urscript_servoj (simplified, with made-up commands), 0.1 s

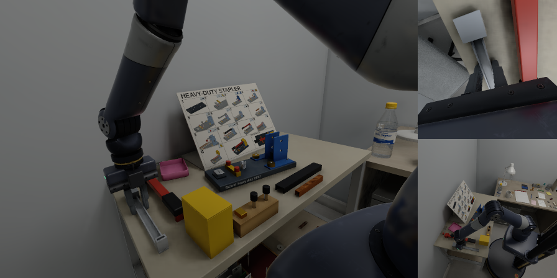R joints -36 62 72 0 46 21, 486 311 13, 0 0 -100, 26 -97 0, 20. Torso joints 537. Camera 24 268 318, 90 -31 -31, -35 -93 -8
servoj([-0.6299, 1.0739, 1.2642, -0.0005, 0.8026, 0.3699])
rq_move(208)
set_torso([0.537])

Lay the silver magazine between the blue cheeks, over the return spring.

servoj([-0.6306, 1.0689, 1.2667, -0.0006, 0.8054, 0.3706])
rq_move(255)
